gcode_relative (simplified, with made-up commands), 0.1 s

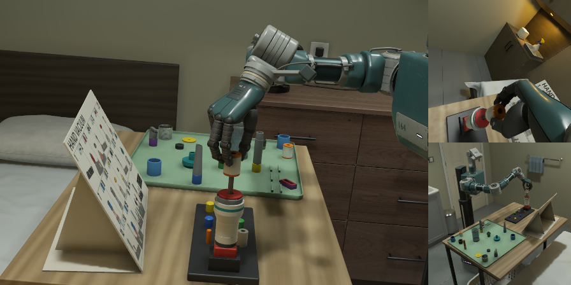R 572 167 246, 0 -1 -100, 87 49 0, 23, tips 15 27 124, 24 64 125, 6 65 125, -10 43 56, -22 41 51. Base. Camera 880 1192 615, -24 -92 -31, -97 23 7

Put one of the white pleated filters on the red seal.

G91 G1 X-0.9 Y-1.0 Z-0.6 A0.0 B0.0 C0.0 S8.4
